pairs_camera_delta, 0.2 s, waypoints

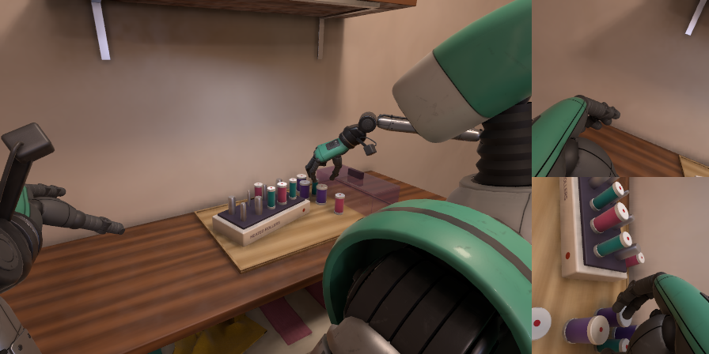R 186 1 997, -2 76 65, -100 2 -6, 42, tips 15 18 124, 24 75 125, 6 76 125, -10 40 66, -22 39 59. L -253 47 427, 26 16 95, 88 36 -30, 96, tips 15 12 123, 21 -106 124, 4 -106 125, -13 -107 122, -28 -104 102. Base. Camera 452, -1 -94 -35

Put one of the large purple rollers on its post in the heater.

R: position x=-1 y=+14 z=+5 grip=+1 thumb thumb_x=+0 thumb_y=+1 thumb_z=+0 ring ring_x=+0 ring_y=+0 ring_z=+0 little little_x=+0 little_y=+0 little_z=+0 | L: position x=+0 y=+0 z=+0 | base forward=+0 left=+0 turn_left=+0.0
